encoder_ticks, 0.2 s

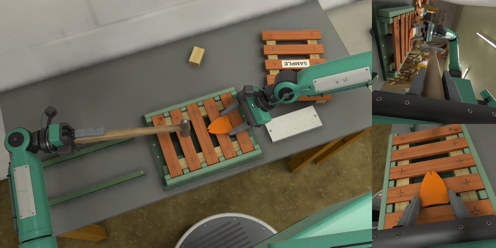R joints 80 58 -118 116 -76 21 -48, 469 -153 57, 10 70 -71, 99 -13 0, 55. L joints 31 32 -25 73 131 -99 4, 563 196 165, -35 -94 2, 2 2 100, 32. Torso joints 721. Base. Camera 198 132 1060, 30 -16 -94, -45 -89 0
2962,2708,709,3363,1183,2284,1506,55,2406,2408,1760,2883,3536,925,2095,32,721,0,0,2048

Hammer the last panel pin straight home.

2979,2718,710,3379,1177,2295,1523,45,2403,2404,1764,2878,3547,922,2094,22,721,0,0,2048
